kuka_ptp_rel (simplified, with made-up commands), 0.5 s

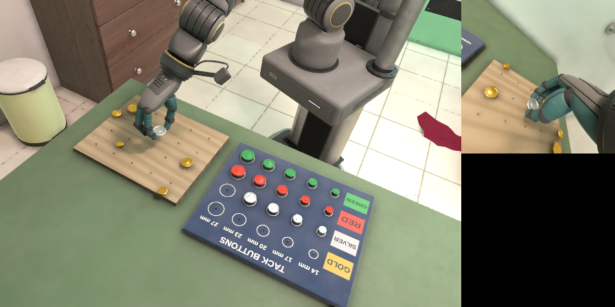R joints 17 32 28 87 -36 29 29, 623 44 65, 4 0 -100, 100 -2 4, 21, tips 13 20 105, 21 54 106, 5 54 106. Torso joints 449. Base. Camera 863 470 553, -48 -45 -75, -74 66 7

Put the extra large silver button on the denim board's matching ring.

PTP_REL {A1 -8.40, A2 1.27, A3 3.29, A4 -0.51, A5 -1.95, A6 0.61, A7 -0.34}
GRIP(6.7)
